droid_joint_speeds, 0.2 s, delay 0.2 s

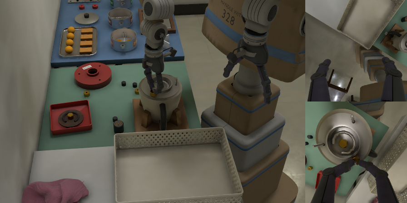R joints 108 9 -111 96 -70 14 95, 383 -117 184, 0 0 -100, 16 99 0, 9, tips 0 -12 144, 0 13 145. L joints 148 27 -119 113 -70 45 -99, 331 224 381, 0 0 -100, 0 -100 0, 126, tips 0 75 146, 0 -74 147. Torso joints 481. Base. Camera 1102 774 1103, -47 -59 -65, -78 63 0

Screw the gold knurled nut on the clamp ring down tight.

[-0.03, 0.01, 0.06, 0.00, -0.07, -0.04, 2.23, 1.00, 0.000, 0.000, 0.000, 0.000, 0.000, 0.000, 0.01, 0.00, 0.00, 0.01, 0.00, 0.00, 0.00, 0.00, 0.000, 0.000, 0.000, 0.000, 0.000, 0.000, -0.001, 0.000, 0.000, 0.00]
